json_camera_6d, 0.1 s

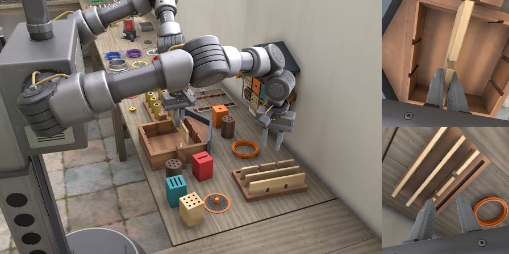R 253 56 1102, 0 84 54, -93 -20 31, 32. L -43 -14 1273, 1 84 54, -94 19 -28, 7. Base. Camera 1585, 0 -84 -54
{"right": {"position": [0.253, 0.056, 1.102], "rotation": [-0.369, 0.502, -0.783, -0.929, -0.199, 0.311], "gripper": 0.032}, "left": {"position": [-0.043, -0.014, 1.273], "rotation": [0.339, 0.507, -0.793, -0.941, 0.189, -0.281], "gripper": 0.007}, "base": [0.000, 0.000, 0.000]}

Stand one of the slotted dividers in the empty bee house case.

{"right": {"position": [0.252, 0.056, 1.102], "rotation": [-0.369, 0.502, -0.782, -0.929, -0.199, 0.311], "gripper": 0.032}, "left": {"position": [-0.044, -0.013, 1.273], "rotation": [0.338, 0.507, -0.793, -0.941, 0.189, -0.281], "gripper": 0.000}, "base": [0.000, 0.000, 0.000]}
